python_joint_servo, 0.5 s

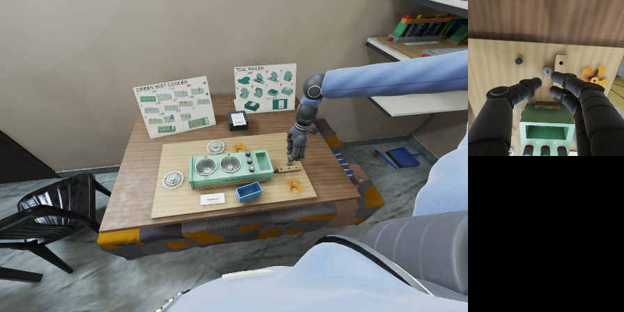R joints 105 68 -126 116 -68 -5 -34, 601 -482 903, 0 -1 -100, -98 18 0, 15, tips 0 -19 177, 15 18 178, -15 18 178. Torso joints 777. Base. Head -18 50. Camera 129 -32 1588, 61 -19 -77, -30 -95 0
arm.servo_j([1.841, 1.183, -2.195, 2.027, -1.195, -0.080, -0.594])
arm.gripper.move(0.015)
arm.move_thumb(0.000, -0.019, 0.177)
arm.move_index(0.015, 0.018, 0.178)
arm.move_middle(-0.015, 0.018, 0.178)
torso.move(0.777)
base.move(0.000, 0.000, 0.000)
head.move(-0.307, 0.867)

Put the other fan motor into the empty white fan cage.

arm.servo_j([1.831, 1.179, -2.195, 2.024, -1.187, -0.086, -0.593])
arm.gripper.move(0.014)
arm.move_thumb(0.000, -0.019, 0.176)
head.move(-0.309, 0.867)
